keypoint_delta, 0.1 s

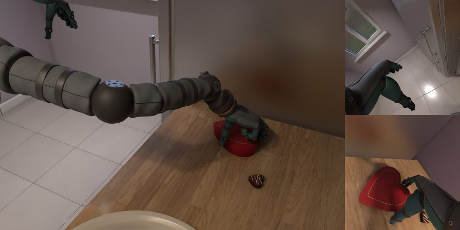R 195 546 682, 5 100 3, 98 -6 17, 96, tips 15 -10 124, 23 103 125, 6 103 125, -10 40 65, -22 39 59. L -365 331 987, 0 100 0, -45 0 -89, 96, tips 15 12 123, 21 -106 124, 4 -106 125, -13 -107 122, -28 -104 102. Camera 1492, 0 56 83, 100 0 0

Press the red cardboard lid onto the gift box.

R501483508504500500493501498t500506501i500495500m500496500r500500500l500500500 L500500500500500499500500499
